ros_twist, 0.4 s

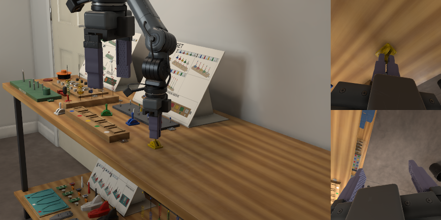R 522 -226 1100, 0 0 -100, 0 -100 0, 94. L 417 214 822, 0 0 -100, 7 -100 0, 8. Base. Camera 928 -904 1268, -38 88 -29, 92 40 2

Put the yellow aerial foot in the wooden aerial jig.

right_twist: {linear: {x: 0.000, y: 0.000, z: 0.000}, angular: {x: 0.00, y: 0.00, z: 0.00}}
right_gripper: {position: 0.094}
left_twist: {linear: {x: -0.020, y: 0.006, z: 0.044}, angular: {x: 0.00, y: 0.00, z: 0.01}}
left_gripper: {position: 0.000}
cmd_vel: {linear: {x: 0.000, y: 0.000}, angular: {z: 0.000}}
